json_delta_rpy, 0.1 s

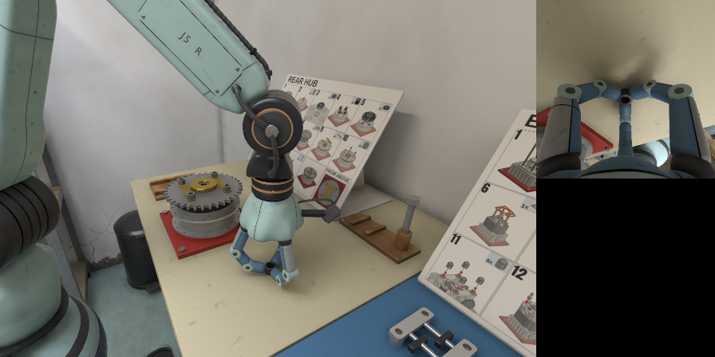R 309 -183 6, 0 0 -100, -89 -45 0, 16, tips 0 -17 132, 13 7 132, -14 8 132. Base. Camera 108 -483 345, 49 76 -42, 84 -54 1

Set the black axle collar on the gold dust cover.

{"arm": {"position": {"x": -1.1, "y": 2.7, "z": 18.1}, "grip": 0.00}}
